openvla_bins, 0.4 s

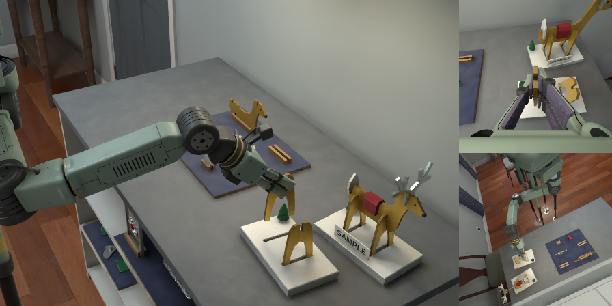R 108 66 1186, 68 44 59, 35 51 -78, 5. Base. Camera 1677, 1 -84 -55

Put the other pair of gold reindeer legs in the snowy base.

127 139 129 128 116 120 0 128 128 128
